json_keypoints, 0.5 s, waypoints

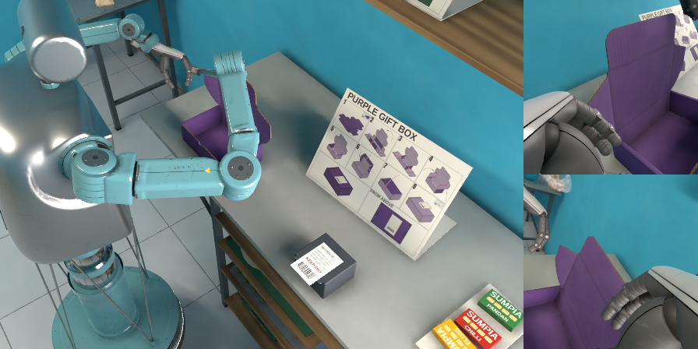R 503 -32 1083, -11 14 -98, 77 63 0, 36, tips 15 21 125, 21 72 125, 4 72 126. L 460 231 971, -13 -53 -84, -96 28 -3, 32, tips 15 -23 124, 22 -70 126, 4 -70 125. Base. Camera -55 -1107 2091, 35 57 -74, 85 -53 -1
{"right": {"points": [516.1, -48.7, 1201.5, 481.2, -50.1, 1083.3, 524.6, -14.7, 1083.4], "thumb": [15.3, 21.3, 124.6], "index": [21.0, 72.4, 125.4], "middle": [3.8, 72.3, 125.6]}, "left": {"points": [476.2, 294.3, 1071.1, 434.9, 238.3, 969.9, 485.2, 223.4, 971.3], "thumb": [14.9, -23.0, 124.3], "index": [21.5, -70.4, 125.7], "middle": [4.1, -70.5, 125.5]}, "base": [0.0, 0.0, 0.000]}

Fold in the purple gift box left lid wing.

{"right": {"points": [555.6, -18.7, 1228.4, 520.6, 13.6, 1114.7, 576.1, 23.8, 1114.5], "thumb": [14.6, 21.7, 124.9], "index": [21.2, 72.8, 125.4]}, "left": {"points": [465.4, 331.4, 1056.8, 467.2, 242.7, 971.8, 517.3, 258.2, 972.9], "index": [21.1, -70.9, 125.8], "middle": [3.9, -70.6, 126.1]}, "base": [0.1, 0.0, 0.000]}
